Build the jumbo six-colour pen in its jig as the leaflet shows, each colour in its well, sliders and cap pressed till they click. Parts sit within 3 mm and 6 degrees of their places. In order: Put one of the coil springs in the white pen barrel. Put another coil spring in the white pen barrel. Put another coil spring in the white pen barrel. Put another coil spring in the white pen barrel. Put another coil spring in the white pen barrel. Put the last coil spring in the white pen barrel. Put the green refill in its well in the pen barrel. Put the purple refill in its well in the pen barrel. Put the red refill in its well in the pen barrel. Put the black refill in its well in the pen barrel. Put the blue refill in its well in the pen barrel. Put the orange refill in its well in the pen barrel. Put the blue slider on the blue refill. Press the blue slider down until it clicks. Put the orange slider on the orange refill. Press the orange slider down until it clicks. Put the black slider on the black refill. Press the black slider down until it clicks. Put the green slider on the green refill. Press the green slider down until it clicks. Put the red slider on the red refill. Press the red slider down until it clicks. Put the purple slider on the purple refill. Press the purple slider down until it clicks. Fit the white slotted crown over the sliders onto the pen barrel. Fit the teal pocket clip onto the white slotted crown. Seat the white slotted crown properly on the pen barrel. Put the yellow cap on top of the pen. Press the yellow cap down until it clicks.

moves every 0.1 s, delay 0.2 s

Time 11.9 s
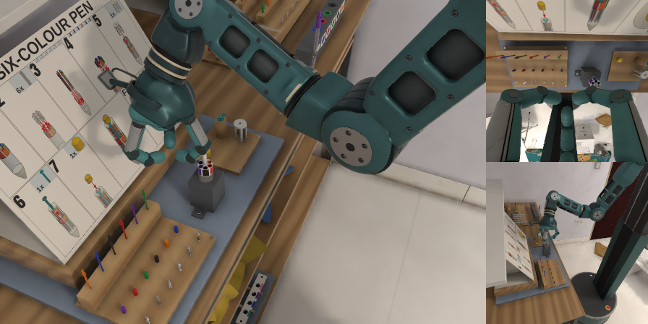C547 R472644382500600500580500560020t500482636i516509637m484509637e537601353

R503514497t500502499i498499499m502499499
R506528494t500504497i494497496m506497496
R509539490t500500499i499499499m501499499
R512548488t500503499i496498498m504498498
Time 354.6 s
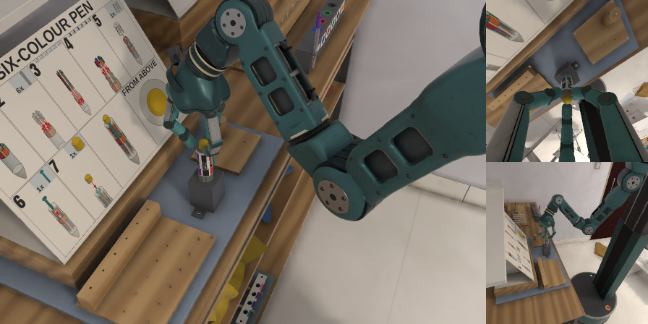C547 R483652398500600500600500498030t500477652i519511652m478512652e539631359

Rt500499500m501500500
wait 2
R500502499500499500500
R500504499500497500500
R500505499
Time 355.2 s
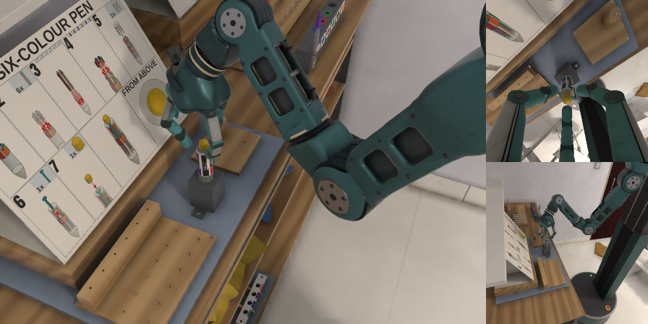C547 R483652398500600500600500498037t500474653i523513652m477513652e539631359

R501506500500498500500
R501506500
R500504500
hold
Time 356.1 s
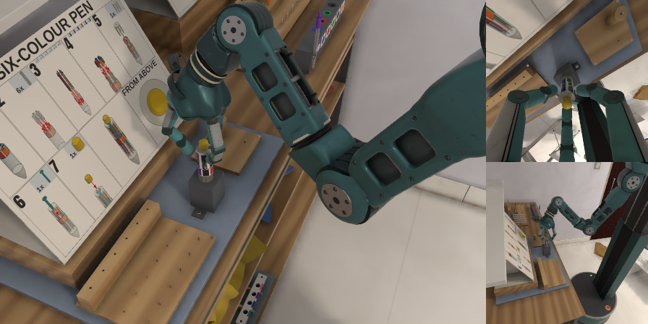C547 R484655398500600500600500502036t500474653i523513652m477513652e540632358

Rt500506500i496497500m504498500
R500501500t500506500i496497500m504498500
Rt500501500i499500500m501500500
Rt500504497i495497497m505497497
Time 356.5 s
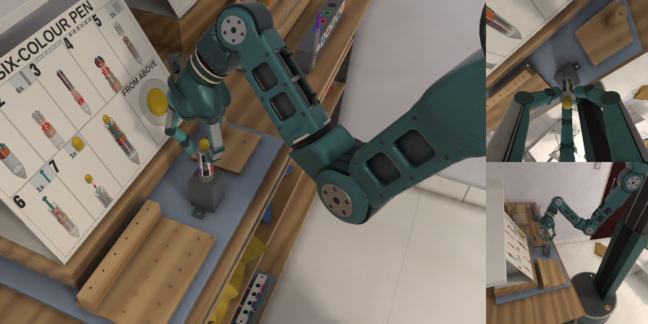C547 R484655398500600500600500502025t500481653i518511653m481511653e540632358

Rt500506497i492496496m508495496
Rt500506497
R500500500m507496497
hold
hold
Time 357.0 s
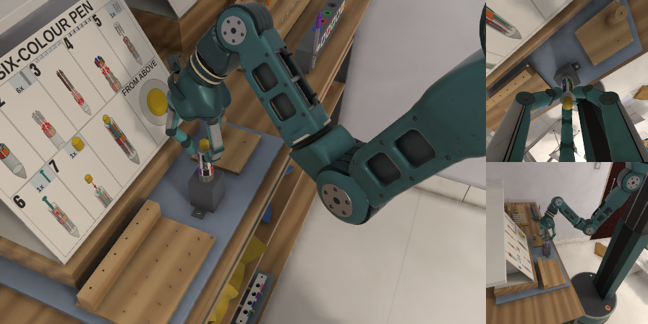C547 R484655398500600500600500502022t500482652i517510652m482510652e540632358

R500500500500499500500
R500500500500497500500
R500500500500495500500
R500500500500495500500
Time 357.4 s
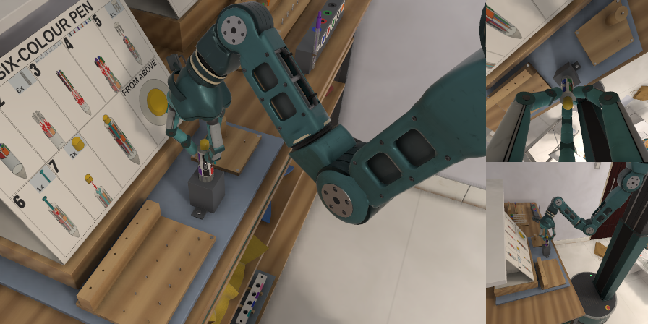C547 R484655398500600500600500503022t500482652i517510652m482510652e540632358

R500500500500496500500
R499500500500496500500
hold
hold
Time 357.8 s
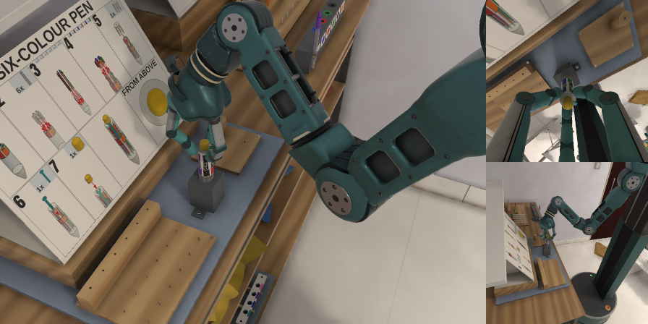C547 R484655398500600500599500510022t500482652i517510652m482510652e539631359

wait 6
R500500500500498500500
R500500500500497500500
hold
hold
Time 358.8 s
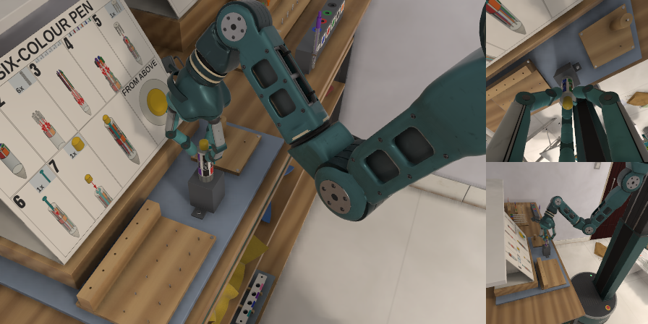C547 R483655398500600500599500513022t500482652i517510652m482510652e539631359

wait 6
Rt500503499i496498499m504498499
Rt500501500i499500500m501500500
Rt500499500i501500500m499500500
Rt500498500i501501500m499501500
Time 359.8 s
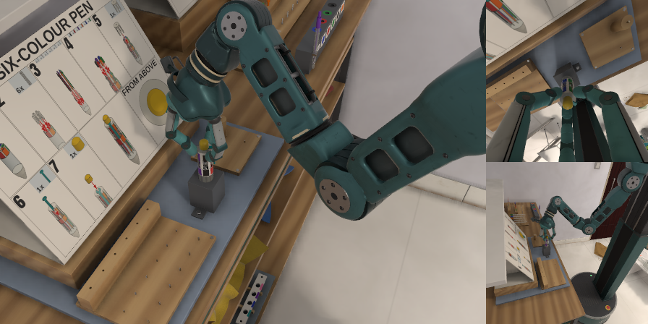C547 R483655398500600500599500514023t500482653i518510653m482510652e539631359

Rt500498500i502501500m498501500
Rt500497500i503501500m498501500
Rt500493500i505503500m494503500
Rm496502500
hold
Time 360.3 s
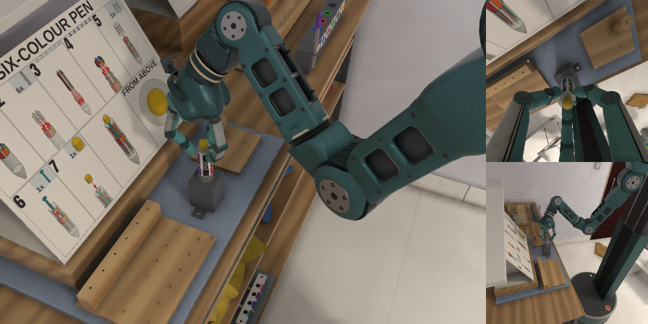C547 R483655398500600500599500514028t500479653i520511653m480512653e539631359

hold
R500498500t500497500i502501500m498501500
R500493500
R500487500
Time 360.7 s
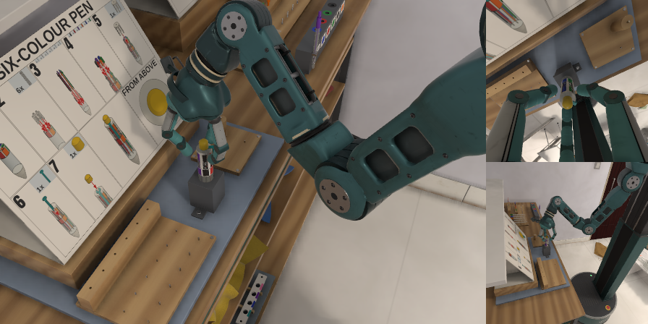C547 R483655398500600500599500514038t500473653i524514653m476514653e539631359

R500480500
R502476498500501500500t500496500i504502500m497502500
R505476495500505500500t500491500i508505500m492505500
R508477491500509500500t500486500i513507500m488507500
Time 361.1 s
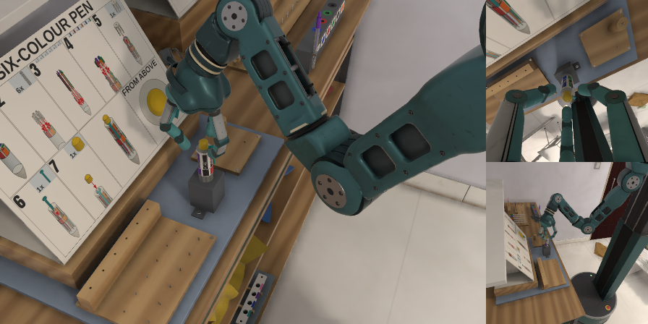C547 R483650398500600500599500514042t500471653i525515653m474515653e537630361

R510478487500513500500t500484500i514508500m486508500
R510482486500513500500
R508488489500510500500
R505493494500506500500
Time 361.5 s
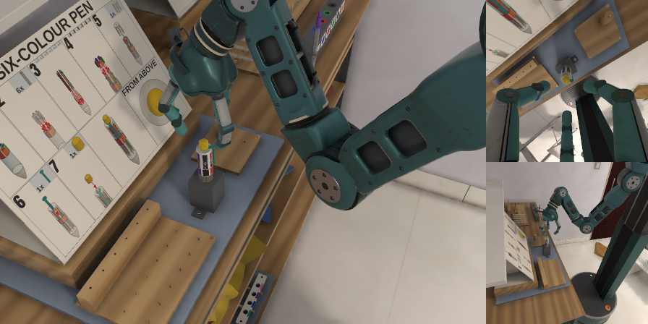C547 R487639394500600500600500499072t500455653i538522653m462522653e536629361

R502497498
hold
hold
hold
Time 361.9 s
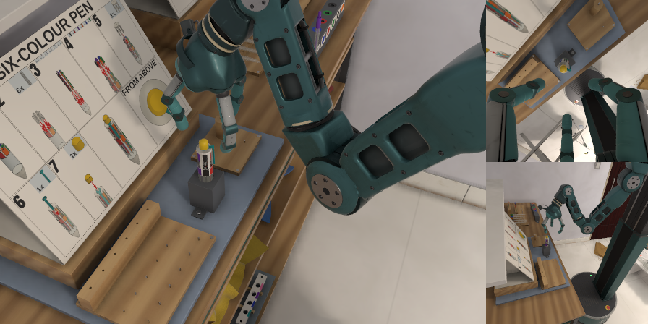C547 R489636391499600500600501491080t500452653i542524653m458524653e536630360

hold
hold
hold
hold
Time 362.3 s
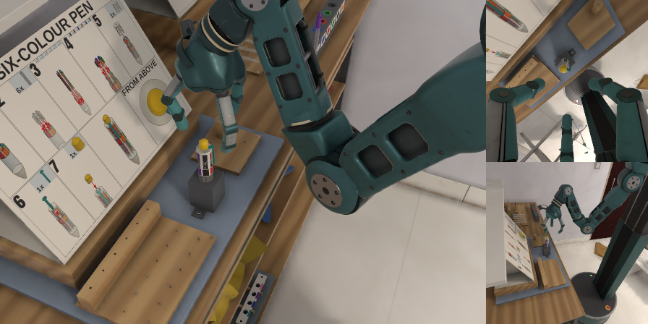C547 R489636391500600500600500491080t500452653i542524653m458524653e536630360

hold
hold
hold
hold
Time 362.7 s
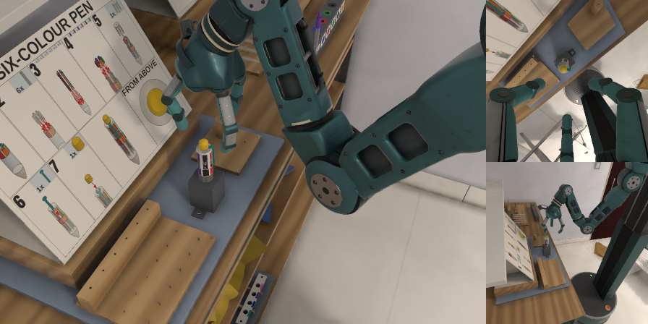C547 R489636391500600500600500491080t500452653i542524653m458524653e536630360

done
